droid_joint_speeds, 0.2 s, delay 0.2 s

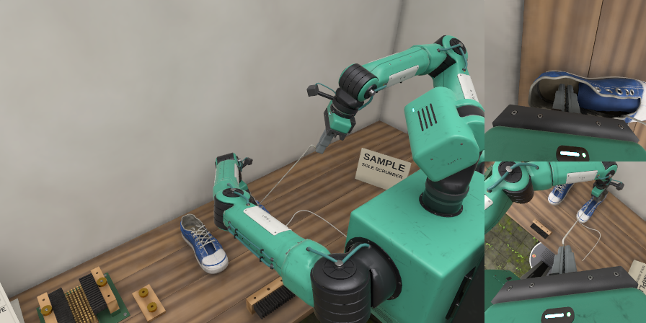R joints 125 33 -86 123 -68 78 44, 410 -28 462, 24 26 -94, 75 -66 1, 2. L joints 78 1 -103 34 -73 66 -62, 769 1 34, -1 -25 -97, -100 3 0, 4. Torso joints 639. Base. Camera -200 650 1073, 67 -46 -59, -58 -81 -3

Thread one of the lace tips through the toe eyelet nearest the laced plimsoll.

[0.00, -0.01, 0.00, -0.01, 0.00, 0.00, 0.00, 1.00, 0.00, 0.00, 0.00, 0.01, 0.00, 0.00, 0.00, 0.93, 0.000, 0.000, 0.000, 0.00]
